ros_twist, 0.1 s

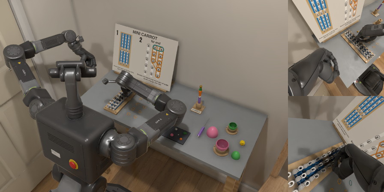R 492 91 37, -2 0 -100, 86 51 -2, 0, tips 18 40 106, 20 51 108, 6 44 72, -10 40 64, -21 39 58. L 467 323 134, -51 -35 -79, -86 30 42, 0, tips 17 -40 106, 20 -51 107, 6 -44 68, -10 -42 60, -22 -40 55. Base. Camera -419 -680 1132, 59 42 -69, 54 -84 -5

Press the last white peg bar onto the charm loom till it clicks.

right_twist: {linear: {x: -0.007, y: -0.005, z: -0.022}, angular: {x: 0.00, y: 0.00, z: 0.00}}
right_gripper: {position: 0.000}
right_thumb: {thumb_x: 0.000, thumb_y: 0.000, thumb_z: 0.000}
right_index: {index_x: 0.000, index_y: 0.000, index_z: 0.000}
right_middle: {middle_x: 0.000, middle_y: 0.000, middle_z: -0.013}
right_ring: {ring_x: 0.000, ring_y: 0.009, ring_z: 0.001}
right_little: {little_x: 0.000, little_y: 0.000, little_z: 0.000}
left_twist: {linear: {x: 0.000, y: 0.000, z: 0.000}, angular: {x: 0.00, y: 0.00, z: 0.00}}
left_gripper: {position: 0.000}
left_thumb: {thumb_x: 0.000, thumb_y: 0.000, thumb_z: 0.000}
left_index: {index_x: 0.000, index_y: 0.000, index_z: 0.000}
left_middle: {middle_x: 0.000, middle_y: 0.000, middle_z: 0.000}
left_ring: {ring_x: 0.000, ring_y: 0.000, ring_z: 0.000}
left_little: {little_x: 0.000, little_y: 0.000, little_z: 0.000}
cmd_vel: {linear: {x: 0.000, y: 0.000}, angular: {z: 0.00}}
